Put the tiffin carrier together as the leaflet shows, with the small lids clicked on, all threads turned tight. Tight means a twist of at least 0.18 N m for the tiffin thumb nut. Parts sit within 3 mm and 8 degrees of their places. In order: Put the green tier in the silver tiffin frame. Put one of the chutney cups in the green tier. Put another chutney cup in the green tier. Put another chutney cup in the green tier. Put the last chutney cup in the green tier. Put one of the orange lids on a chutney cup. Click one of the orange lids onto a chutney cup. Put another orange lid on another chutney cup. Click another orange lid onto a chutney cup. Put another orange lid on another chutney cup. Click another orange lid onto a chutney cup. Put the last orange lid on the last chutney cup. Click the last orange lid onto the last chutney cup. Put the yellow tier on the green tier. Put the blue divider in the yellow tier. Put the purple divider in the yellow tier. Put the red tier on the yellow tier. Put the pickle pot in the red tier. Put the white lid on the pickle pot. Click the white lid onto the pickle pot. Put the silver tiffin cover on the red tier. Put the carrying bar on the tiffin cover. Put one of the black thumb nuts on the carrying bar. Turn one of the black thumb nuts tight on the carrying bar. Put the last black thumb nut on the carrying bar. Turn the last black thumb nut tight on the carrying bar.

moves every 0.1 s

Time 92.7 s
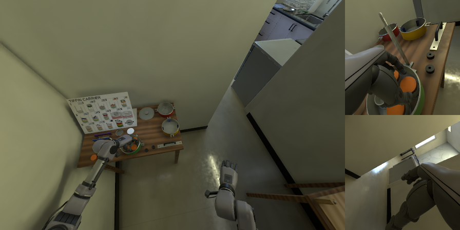C557 R577684276544588517517473595096t515488623i526605624m505606625r484606622l460602603e563648162 L430705319518598490449500414025t514482624i523425626m505457568r489460561l473462555e401647223 E512558

L502500502t500491500i499509500m500499504
Lt500489500i499510500
Lt500493500i500505500
Lt502487496i499515495m500500499r500500499l500500499
Lt500501500i500502500m500500501r500499500l500500499
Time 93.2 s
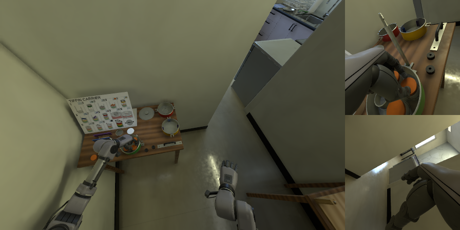C557 R577684276544588517517473595096t515488623i526605624m505606625r484606622l460602603e563648162 L430705319518598490449500414005t515468623i522439625m505457574r489460566l473463559e402647224 E512558

Lt500501501i500501501m500500501r500500501l500500501
Lt499502502r500500501l500500501
Lt500491498i499510497m500500499r500500499l500499500
L500502499t503470487i497529485m500500497r500500497l500500498
L500506498t500501501i500497501m500500499r500501500l500501500
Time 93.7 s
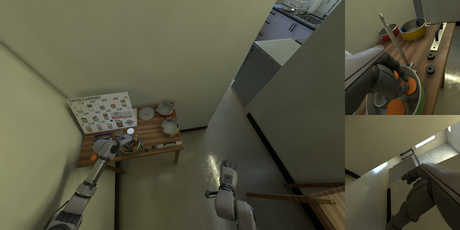C557 R577684276544588517517473595096t515488623i526605624m505606625r484606622l460602603e563648162 L430706319518598490449500414000t515459621i521451622m505457574r489460565l473462559e402647224 E512558

L500511497499500500500t500508503m500500501r500500501l500500501
L500513496l500500501
L501516493498500500500t500509503
L501516492t499510503i500494502
Lt499512503i501493502
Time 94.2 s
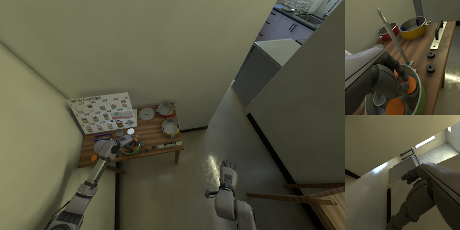C557 R577684276544588518517473595096t515488623i526605624m505606625r484606622l460602603e563648162 L430707319518598490449500414000t516460622i521444624m505457574r489460566l473463560e403648224 E512558

Lt499513503i501492502
Lt499515504i501491503
L501515492t498518504i501488503
L501508496499500500500t498523504i501483503
L500501499500500500500t498530503i502477502
L500497499t498535502i502474501
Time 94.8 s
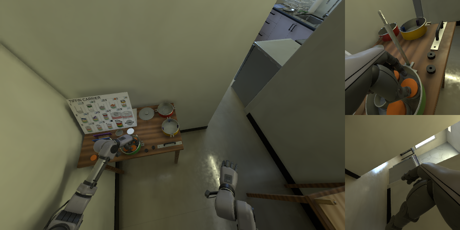C557 R577684276544588517517473595096t515488623i526605624m505606625r484606622l460602603e563648162 L430706319517598490449500414023t515479625i523426626m505457574r489460566l473463560e402647224 E512558

L499494498t499533499i501489499
L500482500t500511498i500498499
L499473500500498500500t501494500i500503500
L495472491502488504500t501488500
L489477482504478507500t500490500
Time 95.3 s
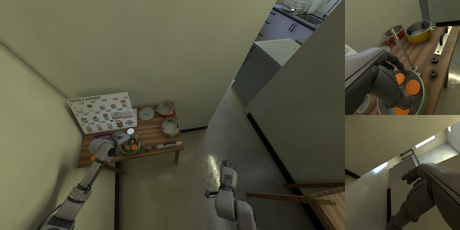C557 R577684276544588517517473595096t515488623i526605624m505606625r484606622l460602603e563648162 L428696317515599493459500409035t515489624i523421626m505457574r489460566l473463560e397645221 E512558

L482483473505473509500t500495500
L473488469504471510500
L463494470504471510500
L455498472503471511500
L448502478501471511500
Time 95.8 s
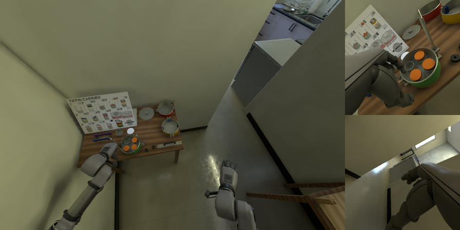C557 R577684276544588517517473595096t515488623i526605624m505606625r484606622l460602603e563648162 L410692303498600503508503400032t515486624i523421626m505457574r489460566l473463560e393639200 E512558

L444505484500470511500
L441507492499470512500
L441510498498471512500
L441514504496472511500
L441517507495471511500
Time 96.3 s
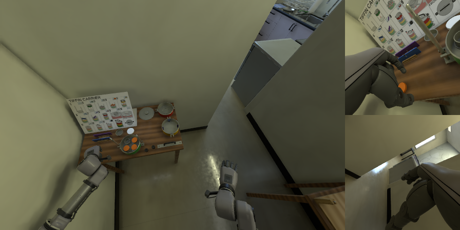C557 R577684276544588517517473595096t515488623i526605624m505606625r484606622l460602603e563648162 L380696300480598493555505417032t515486624i523422626m505457574r489460566l473463560e387635202 E512558

L442522508494470511500
L448525507494471510500
L458525504494475508500
L469521500495481506500
L483513498496489504500
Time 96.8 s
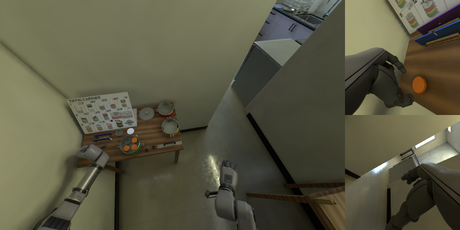C557 R577684276544588517517473595096t515488623i526605624m505606625r484606622l460602603e563648162 L358707301475593473584508446032t515486624i523421626m505457574r489460566l473463560e395643219 E512558

hold
L499501500
hold
L499502500
L500511500
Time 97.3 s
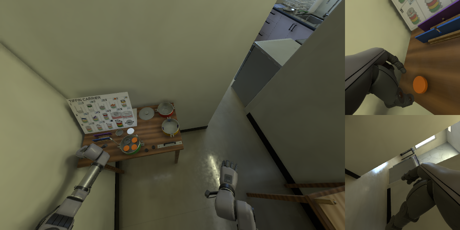C557 R577684276544588517517473595096t515488623i526605624m505606625r484606622l460602603e563648162 L357708301474592472585508448032t515486624i523422626m505457574r489460566l473463560e396644221 E512558

L500521500
L501524501
L500519500501500500500
L500513500
L499508499
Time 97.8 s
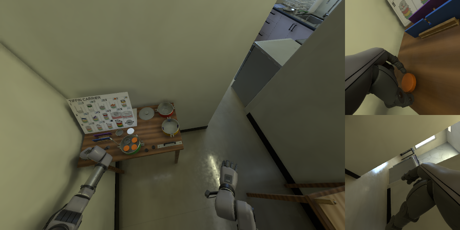C557 R577684276544588517517473595096t515488623i526605624m505606625r484606622l460602603e563648162 L357718301474593473585508448032t515486624i523421626m505457574r489460566l473463560e401647224 E512558

L500504500
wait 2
Li500502500
Lt500496500i499505500
Li499505500
Lt500496500i499506500
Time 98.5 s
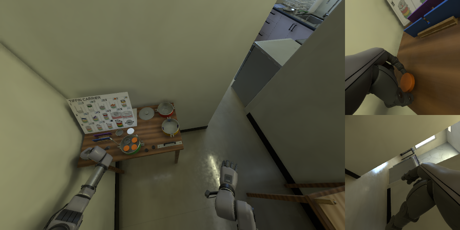C557 R577684276544588517517473595096t515488623i526605624m505606625r484606622l460602603e563648162 L357718301474593473585508448028t515484624i523426626m505457574r489460566l473463560e402647224 E512558

Lt500496500i499506500
Lt500496500i499506500
Lt501500500i500502500
Lt501494499i499507498m500500499r500500499l500500499
Lt502487498i499513496m500500497r500500497l500500497
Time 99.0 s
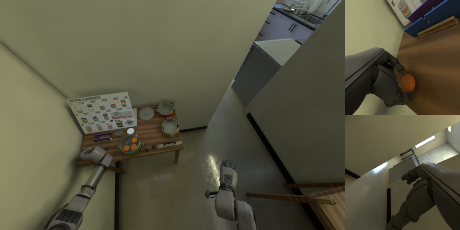C557 R577684276544588517517473595096t515488623i526605624m505606625r484606622l460602603e563648162 L357718301474593473585508448023t515482624i522431626m505456574r489460566l473463559e402647224 E512558

Lt502481497i499517495
Lt502482496m500500497r500500497l500500497
L500497500t502481496i499517495m500500497r500500497
L500492500m500500497l500500498
L501484500m500500497r500500497l500500498
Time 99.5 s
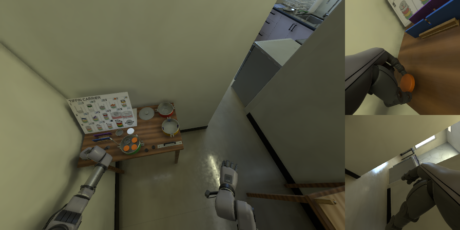C557 R577684276544588517517473595096t515488623i526605624m505606625r484606622l460602603e563648162 L357716301474593473585508448021t513480624i522432625m505456569r489460561l473462555e401647224 E512558

L503475500
L509463500t504482497m500500497r500499497l500499498
L517454499499501500500
L529450499499508500500m500500497r500499498l500499498
L538451498500517500500
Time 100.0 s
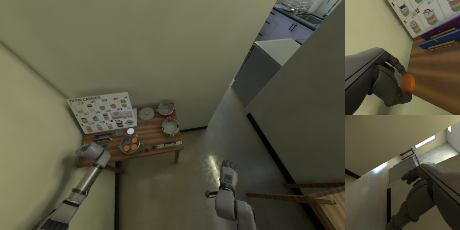C557 R577684276544588517517473595096t515488623i526605624m505606625r484606622l460602603e563648162 L364697301473593474582508444021t513480624i522432625m505456565r488459557l473461552e394643218 E512558

L545456498500523500500
L549459499499527500500t504482496m500499499r500499499l500499499
L552463502499528499500
L555466504500530499500
L554470506500531500500
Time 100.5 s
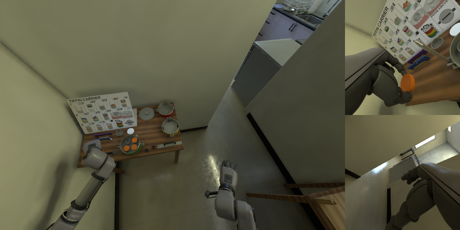C557 R577684276544588517517473595096t515488623i526605624m505606625r484606622l460602603e563648162 L392675302463593491543508410022t514480624i522432626m505455563r488457556l472460551e397643207 E512558

L552475509500531500500
L548480514500532500500
L542486517500532500500
L534493520501532499500
L526500523501532499500
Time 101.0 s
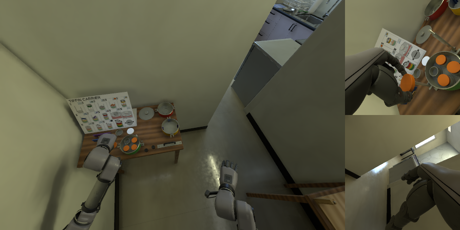C557 R577684276544588517517473595096t515488623i526605624m505606625r484606622l460602603e563648162 L413668311464593512489508401022t514480624i522432626m505455563r488457556l472460551e409649207 E512558

L517508526500532499500
L511516528500531499500
L503528531500525499500
L496539532501517499500
L493551528501509499500
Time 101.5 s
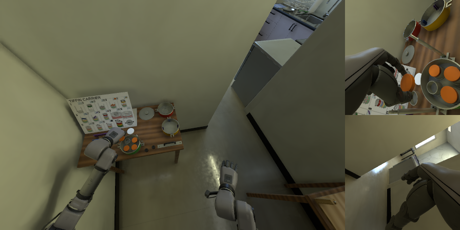C557 R577684276544588517517473595096t515488623i526605624m505606625r484606622l460602603e563648162 L416681327472593525448508415022t514480624i522432626m505455563r488457556l472460551e399646215 E512558

L492556519
L495553510
L498542504
L500525501
L500509500
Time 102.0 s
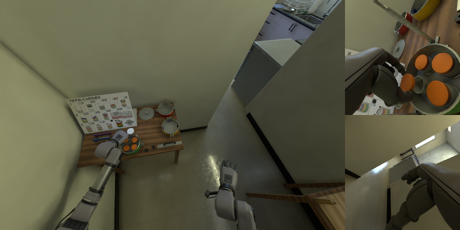C557 R577684276544588517517473595096t515488623i526605624m505606625r484606622l460602603e563648162 L414701330473593526448508415022t514480624i522432626m505455563r488457556l472460551e408650218 E512558

hold
hold
L500508501499500500500
L501515501
L501516501499500499500
L501513500
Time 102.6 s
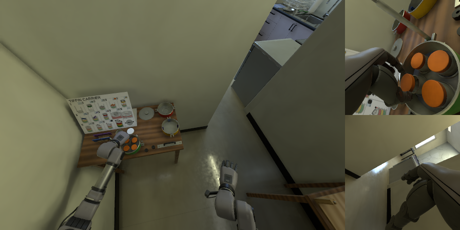C557 R577684276544588517517473595096t515488623i526605624m505606625r484606622l460602603e563648162 L414706331473593525448508415022t514480624i522432626m505455563r488457556l472460551e410651219 E512558

L500509500
L500506500
hold
hold
hold
Lt501491499i499509498
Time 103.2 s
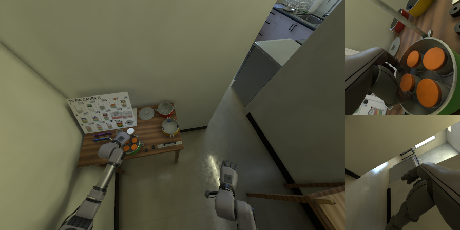C557 R577684276544588517517473595096t515488623i526605624m505606625r484606622l460602603e563648162 L414709331474593525448508415022t514481624i522431626m505455563r488457556l472460551e412652220 E512558

L500499500t499500500i500501500
L500498500t500501500i500499500
L500497500
L500493500t501500500i500499500
L500488500t500501500
